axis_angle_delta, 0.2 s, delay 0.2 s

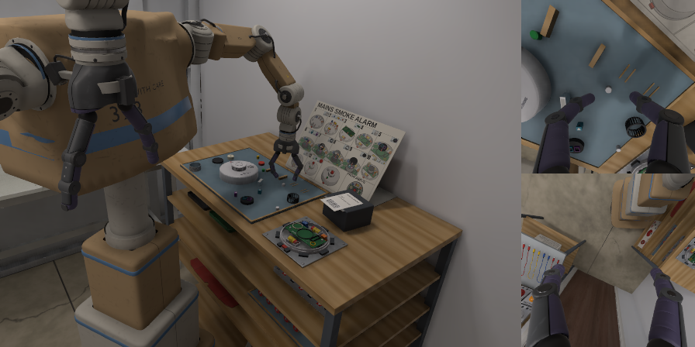R 291 -287 464, 0 0 -100, 0 100 0, 126, tips 0 -74 146, 0 74 147. L 197 585 53, 0 0 -100, 99 17 0, 52, tips 0 41 146, 0 -28 147. Base. Camera 657 -624 707, -37 81 -45, 90 44 5

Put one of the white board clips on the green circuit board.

right position: 0.0 0.0 0.0; index: 0.0 0.0 0.0
left position: 0.0 0.0 -0.3; gripper: 3.4; thumb: 0.0 -1.0 -0.1; index: 0.0 0.8 -0.1
base: 0.0 0.0 0.0
